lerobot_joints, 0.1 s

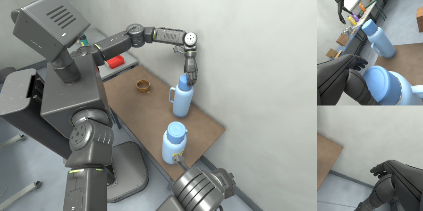R joints -62 71 90 126 87 -81 17, 358 -442 399, 0 0 -100, 100 0 0, 81, tips 13 -10 103, 18 89 104, 3 90 105, -11 90 102, -24 88 86. L joints 97 23 -97 60 133 -78 -76, 574 64 331, 0 0 -100, 31 95 0, 81, tips 13 18 99, 17 -98 99, 3 -97 101, -11 -97 98, -23 -91 83. Torso joints 738. Base. Camera 185 -461 872, 24 58 -78, 93 -38 0
{"right_j1.pos": -62.3, "right_j2.pos": 70.7, "right_j3.pos": 90.1, "right_j4.pos": 126.0, "right_j5.pos": 87.4, "right_j6.pos": -81.2, "right_j7.pos": 16.9, "right_grip.pos": 100, "right_thumb_x.pos": 12.5, "right_thumb_y.pos": -10.4, "right_thumb_z.pos": 103.3, "right_index_x.pos": 17.8, "right_index_y.pos": 89.0, "right_index_z.pos": 104.3, "right_middle_x.pos": 3.3, "right_middle_y.pos": 89.6, "right_middle_z.pos": 105.3, "right_ring_x.pos": -10.5, "right_ring_y.pos": 89.9, "right_ring_z.pos": 102.2, "right_little_x.pos": -23.7, "right_little_y.pos": 87.8, "right_little_z.pos": 85.8, "left_j1.pos": 96.8, "left_j2.pos": 23.1, "left_j3.pos": -97.2, "left_j4.pos": 60.2, "left_j5.pos": 133.4, "left_j6.pos": -78.2, "left_j7.pos": -75.6, "left_grip.pos": 100, "left_thumb_x.pos": 12.6, "left_thumb_y.pos": 18.1, "left_thumb_z.pos": 99.0, "left_index_x.pos": 17.3, "left_index_y.pos": -98.0, "left_index_z.pos": 99.3, "left_middle_x.pos": 3.3, "left_middle_y.pos": -97.0, "left_middle_z.pos": 101.2, "left_ring_x.pos": -10.8, "left_ring_y.pos": -97.4, "left_ring_z.pos": 97.8, "left_little_x.pos": -22.8, "left_little_y.pos": -91.4, "left_little_z.pos": 83.3, "t1.pos": 737.7, "forward.pos": 0.0, "left.pos": 0.0, "turn_left.pos": 0.0}

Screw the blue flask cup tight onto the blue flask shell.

{"right_j1.pos": -62.4, "right_j2.pos": 70.5, "right_j3.pos": 89.9, "right_j4.pos": 126.1, "right_j5.pos": 87.3, "right_j6.pos": -80.9, "right_j7.pos": 16.9, "right_grip.pos": 100, "right_thumb_x.pos": 12.5, "right_thumb_y.pos": -10.3, "right_thumb_z.pos": 103.3, "right_index_x.pos": 17.8, "right_index_y.pos": 89.0, "right_index_z.pos": 104.3, "right_middle_x.pos": 3.3, "right_middle_y.pos": 89.6, "right_middle_z.pos": 105.3, "right_ring_x.pos": -10.6, "right_ring_y.pos": 89.9, "right_ring_z.pos": 102.2, "right_little_x.pos": -23.7, "right_little_y.pos": 87.8, "right_little_z.pos": 85.8, "left_j1.pos": 101.8, "left_j2.pos": 23.3, "left_j3.pos": -98.3, "left_j4.pos": 60.4, "left_j5.pos": 136.6, "left_j6.pos": -80.7, "left_j7.pos": -73.8, "left_grip.pos": 100, "left_thumb_x.pos": 12.6, "left_thumb_y.pos": 20.1, "left_thumb_z.pos": 98.0, "left_index_x.pos": 17.3, "left_index_y.pos": -98.0, "left_index_z.pos": 98.3, "left_middle_x.pos": 3.3, "left_middle_y.pos": -99.0, "left_middle_z.pos": 99.2, "left_ring_x.pos": -10.8, "left_ring_y.pos": -99.4, "left_ring_z.pos": 96.8, "left_little_x.pos": -22.8, "left_little_y.pos": -95.4, "left_little_z.pos": 80.3, "t1.pos": 739.3, "forward.pos": 0.0, "left.pos": 0.0, "turn_left.pos": 0.0}
